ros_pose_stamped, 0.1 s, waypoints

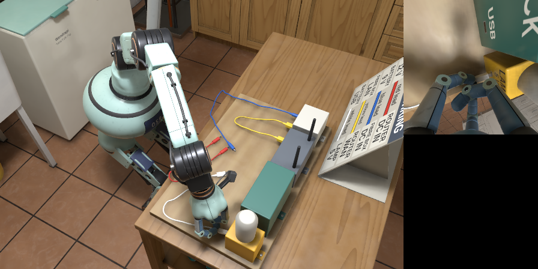R 535 -402 901, 25 0 -97, 68 -71 18, 8, tips 0 1 137, -18 -10 95, -10 11 137. Base. Camera 767 -814 1825, -35 55 -76, 86 51 -3
pose: {position: {x: 0.5352, y: -0.4024, z: 0.9014}, orientation: {x: 0.917, y: 0.378, z: 0.116, w: 0.049}}
gripper: {position: 0.0081}
thumb: {thumb_x: 0.0000, thumb_y: 0.0008, thumb_z: 0.1373}
index: {index_x: -0.0178, index_y: -0.0100, index_z: 0.0955}
middle: {middle_x: -0.0098, middle_y: 0.0114, middle_z: 0.1371}
base: {forward: 0.0000, left: 0.0000, turn_left: 0.000}

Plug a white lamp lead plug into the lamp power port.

pose: {position: {x: 0.5358, y: -0.4014, z: 0.9035}, orientation: {x: 0.917, y: 0.379, z: 0.115, w: 0.047}}
thumb: {thumb_x: 0.0000, thumb_y: 0.0108, thumb_z: 0.1285}
index: {index_x: -0.0179, index_y: -0.0100, index_z: 0.0955}
middle: {middle_x: -0.0043, middle_y: 0.0027, middle_z: 0.1333}
base: {forward: -0.0008, left: -0.0003, turn_left: 0.000}
